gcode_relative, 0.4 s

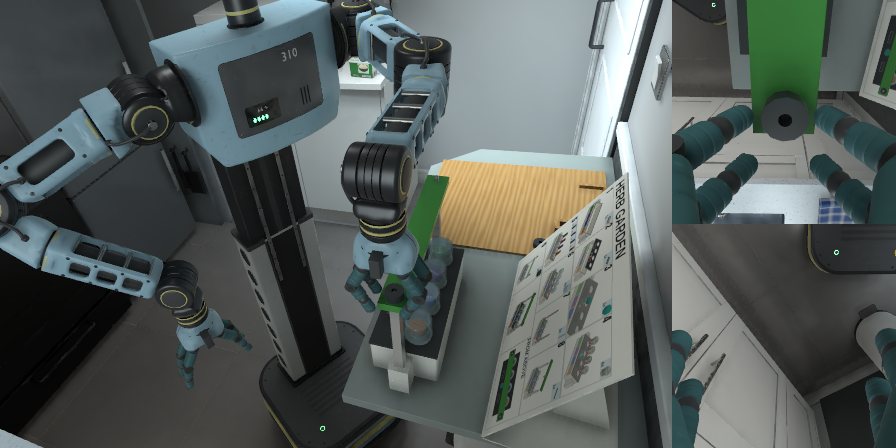R 212 -320 -6, 0 0 -100, 0 100 0, 112, tips 19 -66 131, 19 66 131, -19 66 131, -19 -66 131. L 517 -88 251, 0 1 -100, 83 55 0, 37, tips 19 26 131, 19 -27 131, -19 -26 131, -19 26 131. Base. Camera 874 -361 761, -68 39 -62, 58 80 -14

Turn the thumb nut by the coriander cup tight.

T2 G91 G1 X5.0 Y7.4 Z-0.5 A0.0 B0.0 C27.2 S27.1
T2 M100 (thumb) 0.0 -4.9 0.0
T2 M100 (index) 0.0 4.5 0.0
T2 M100 (middle) 0.0 3.3 -0.1
T2 M100 (ring) 0.0 -3.3 -0.1
